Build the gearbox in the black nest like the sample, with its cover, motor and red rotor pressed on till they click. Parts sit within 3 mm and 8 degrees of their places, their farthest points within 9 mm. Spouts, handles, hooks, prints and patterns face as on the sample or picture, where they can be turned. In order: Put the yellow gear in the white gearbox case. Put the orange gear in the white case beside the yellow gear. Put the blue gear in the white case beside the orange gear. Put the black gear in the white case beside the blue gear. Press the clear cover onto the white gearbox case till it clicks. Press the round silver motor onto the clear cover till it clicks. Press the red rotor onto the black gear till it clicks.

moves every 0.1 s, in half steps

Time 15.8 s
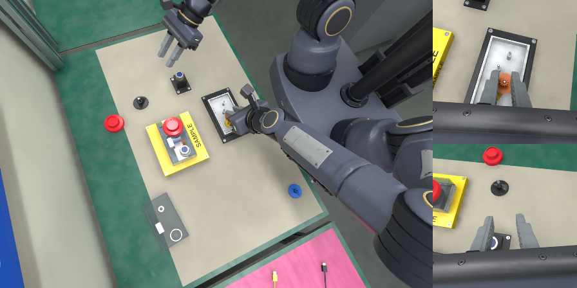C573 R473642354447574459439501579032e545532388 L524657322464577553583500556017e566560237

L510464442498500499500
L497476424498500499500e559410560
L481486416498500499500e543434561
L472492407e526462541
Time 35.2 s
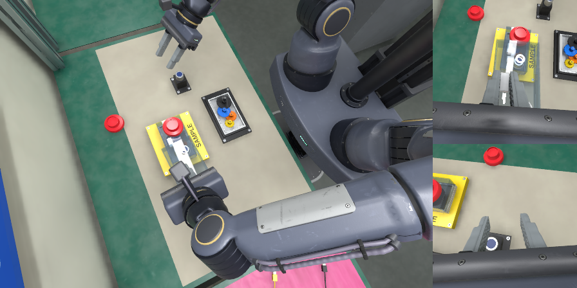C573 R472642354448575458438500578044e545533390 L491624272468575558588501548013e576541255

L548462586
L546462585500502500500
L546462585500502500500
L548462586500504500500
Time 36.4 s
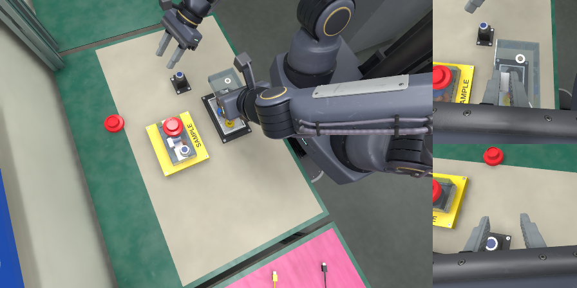C573 R472642354448575458438500578044e545533390 L517629321472575560590500543013e587531267

L508590506501504503500
L505582503
L504564500
L503546499
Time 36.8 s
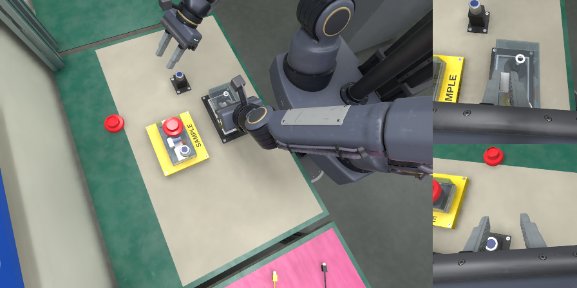C573 R472642354448575458438500578044e545533390 L518647322473575560591500541013e574540261

L503524499
L503506499
L503498499
hold
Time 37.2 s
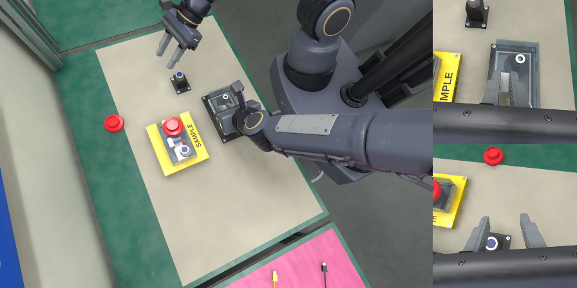C573 R472642354448574458438500578044e545533390 L518651322472575560591500541013e571543259

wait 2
L501500498
L501504498500498500500
L503508499
L502508501
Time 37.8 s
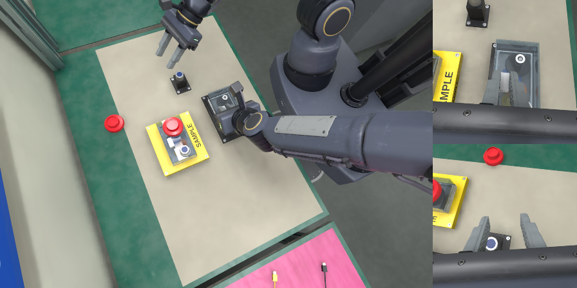C573 R472642354448574458438500578044e545533390 L517652322472575560591500542013e570544259

L502508501
L503508499
L503508499
L503506499
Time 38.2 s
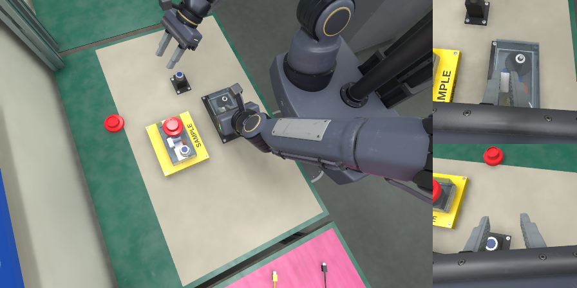C573 R472642354448574458438500578044e545533390 L517654322472575560591500542013e568546257

L503506499
L503504499
hold
hold
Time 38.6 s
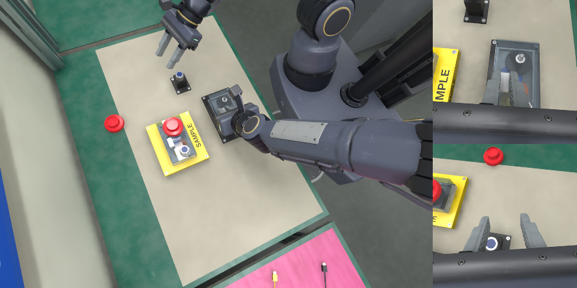C573 R472642354448574458438500578044e545533390 L517655322472575560591500542013e568547256

L501504498
L501512498
L503518499
L503522499
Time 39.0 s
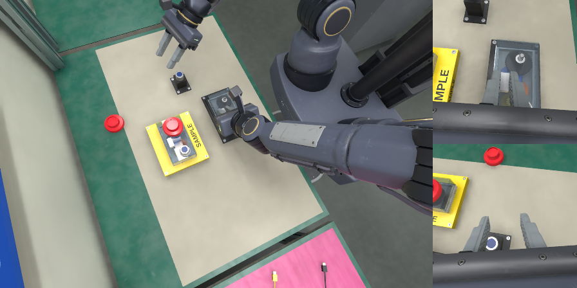C573 R473642354448574458438500578044e545533390 L517656322472574561591500542013e567548255

L501526498497500501500
L501530498
hold
hold
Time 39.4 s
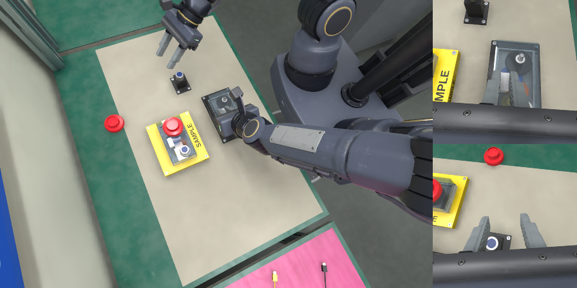C573 R473642354448574458438500578044e545533390 L517656322471573562591501541013e566549253

L501520498
L503510499
L503506499
L503502499496500498510
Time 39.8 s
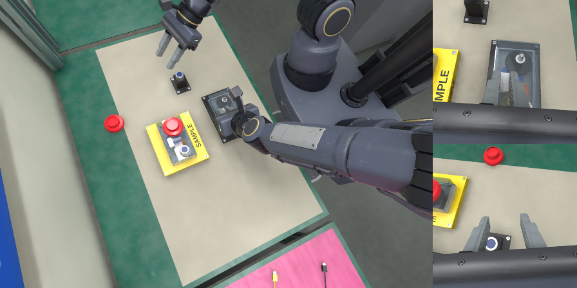C573 R472642354448575458438500579044e545533390 L517656322471574561591501542013e567548254

L503500499
hold
hold
R505498498 L503496499
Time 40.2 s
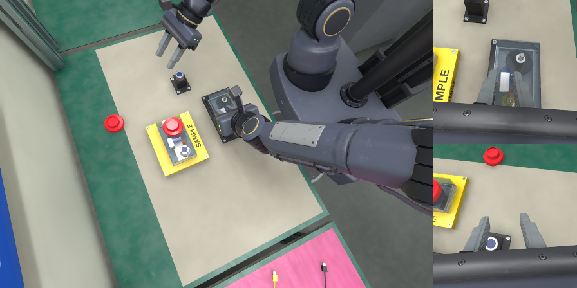C573 R472642354448574458438500579044e545533390 L517656322472575560591501542023e567548255

R518502500503492499500 L503480499
R531506500506484497500 L502462496500498500500
R543510500508478493500 L502456479500490500500
R548514498509474491500 L499456454500484500500
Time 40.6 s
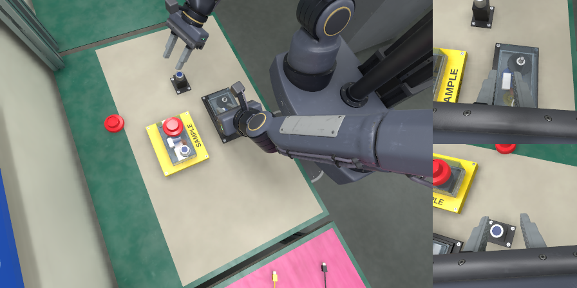C573 R479644354456578456428499570044e546532390 L517648319469575559589501546023e573542258

R539518498506480492500 L497466436500476500500
R525520499505488496500 L497476424500468500500
R513512500504494497500 L496484421500466500500
L495486419500468500500
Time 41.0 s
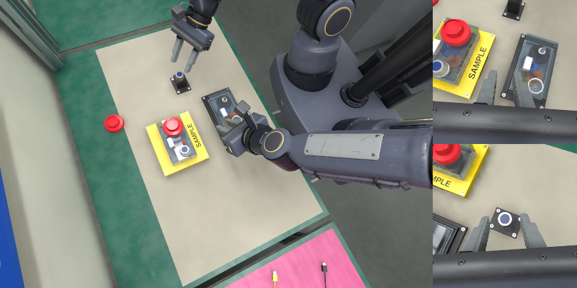C573 R484647354463581455423500563044e546532389 L516643302456575550576500565023e583537253

L496486417500468500500
L497488419499468502500
L497490419499466502500
L497492419502466501500
